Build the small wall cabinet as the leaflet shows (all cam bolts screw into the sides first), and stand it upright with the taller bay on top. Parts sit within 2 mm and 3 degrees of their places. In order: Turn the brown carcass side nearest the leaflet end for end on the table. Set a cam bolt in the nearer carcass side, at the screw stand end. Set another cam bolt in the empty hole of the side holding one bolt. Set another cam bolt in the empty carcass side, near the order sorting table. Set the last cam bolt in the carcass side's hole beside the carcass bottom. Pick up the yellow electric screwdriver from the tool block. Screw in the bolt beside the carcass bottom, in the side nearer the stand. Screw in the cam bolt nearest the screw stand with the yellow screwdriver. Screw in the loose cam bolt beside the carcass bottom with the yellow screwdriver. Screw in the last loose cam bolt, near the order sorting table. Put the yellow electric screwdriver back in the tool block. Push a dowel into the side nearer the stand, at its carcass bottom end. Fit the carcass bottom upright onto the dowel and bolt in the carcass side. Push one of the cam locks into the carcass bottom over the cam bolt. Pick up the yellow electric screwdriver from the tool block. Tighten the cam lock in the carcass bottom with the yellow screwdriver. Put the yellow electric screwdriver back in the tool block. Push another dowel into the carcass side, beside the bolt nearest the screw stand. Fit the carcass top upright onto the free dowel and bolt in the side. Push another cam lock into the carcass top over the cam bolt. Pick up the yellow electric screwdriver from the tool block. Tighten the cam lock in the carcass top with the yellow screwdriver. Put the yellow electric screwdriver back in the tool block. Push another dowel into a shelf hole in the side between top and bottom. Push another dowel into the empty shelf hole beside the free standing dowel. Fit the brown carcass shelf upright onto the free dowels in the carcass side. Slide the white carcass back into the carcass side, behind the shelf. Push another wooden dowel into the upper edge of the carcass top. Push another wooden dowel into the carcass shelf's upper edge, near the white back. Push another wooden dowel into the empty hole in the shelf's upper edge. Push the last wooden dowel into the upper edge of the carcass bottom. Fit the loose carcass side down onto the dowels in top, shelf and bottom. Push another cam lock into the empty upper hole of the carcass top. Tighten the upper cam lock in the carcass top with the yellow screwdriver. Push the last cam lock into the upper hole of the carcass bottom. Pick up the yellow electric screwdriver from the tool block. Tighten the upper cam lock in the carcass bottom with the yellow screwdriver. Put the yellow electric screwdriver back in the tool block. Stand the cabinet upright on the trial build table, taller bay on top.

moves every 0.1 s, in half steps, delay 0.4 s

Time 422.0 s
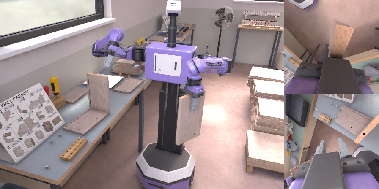C525 R446623611473580447468545583045e421620702 L562645522500600500558500419022e614609584

B522500501
B509500500
B501500495
B499500487
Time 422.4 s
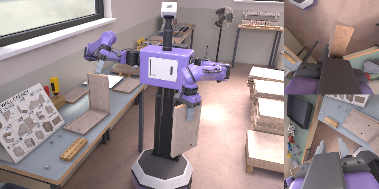C525 R438624589473580447468545584045e412620680 L554645499500600501558500419022e606609563

B500500476
L494498500 B500500466
R494504500 B500500457
B500500449
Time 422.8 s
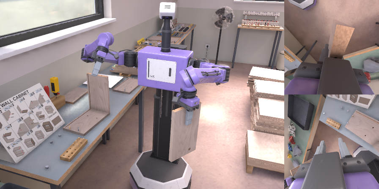C525 R436623584473580447468545584045e410620675 L551645494500600501558500419022e603609558

B500500442
R500496506 L500492506 B500500435
B500500429
L496496501 B500500423
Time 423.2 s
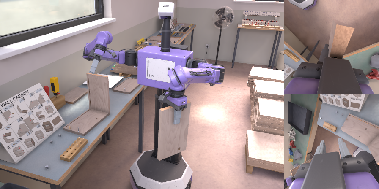C525 R429623594469580449476545586045e411620687 L536645495500600501551500414022e593609553

R499500503 B500500419
B500500417
B500500415
B500500414
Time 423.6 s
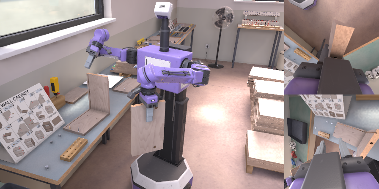C525 R416623621459580457494545589045e420620719 L500645501500600500532500405022e565609545

B500500414
B500500417
B500500419
B500500423
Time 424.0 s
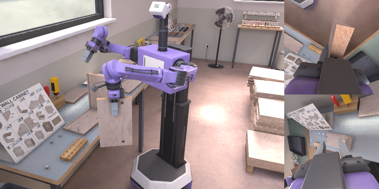C525 R408623653450580468515545588045e436620748 L461645517500600500508500400022e534609545

B500500428
B500500435
B500500441
L504496499 B500500449
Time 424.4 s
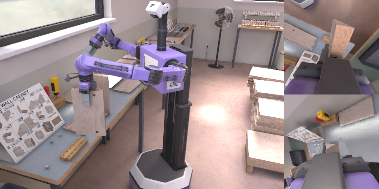C525 R408623682444580479534545583045e452620766 L431645538501600500487500401022e512609549

B500500457
B500500467
R501498497 L503494497 B500500476
B500500486
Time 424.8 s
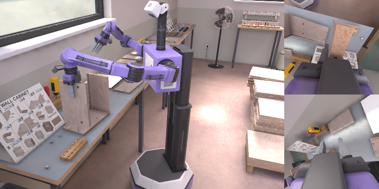C525 R414623709441580490549545575045e473620783 L408645563501600500468500405022e490609557

R501500496 L503496495
L503496497
hold
hold
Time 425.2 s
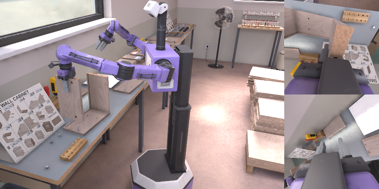C525 R419623722440580496556545569045e485620790 L399645578501600500459500409022e479609564

hold
L505516496
L510536491
L512550486500498500500
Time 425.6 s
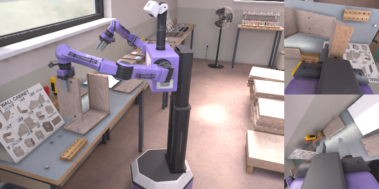C525 R419623723440580497557545569045e486620790 L398645578501600500458500409022e478609564

L513544488
L508526493
L506508498
hold
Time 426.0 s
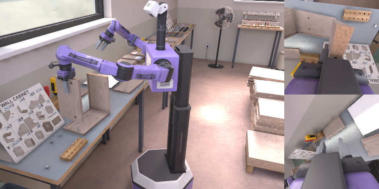C525 R419623723440580497557545569045e485620790 L398648578500600500458500409022e479611562

hold
hold
hold
hold
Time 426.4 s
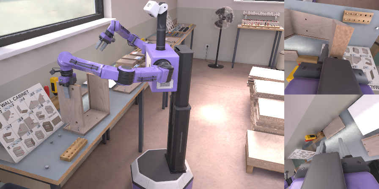C525 R419623723440580497557545569045e485620790 L400654576500600500459500409022e481614559

hold
L503494503
hold
hold
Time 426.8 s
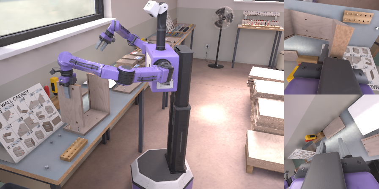C525 R419623723440580497557545569045e485620790 L400654576500600500459500409022e481614559

hold
L500508500501500502500
L500520500
L500524500
L502516499
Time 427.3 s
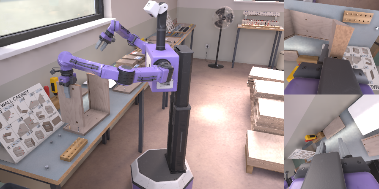C525 R419623723440580497557545569045e485620790 L400654576500600500459500409022e481614559

L502510499
L503508501
hold
hold
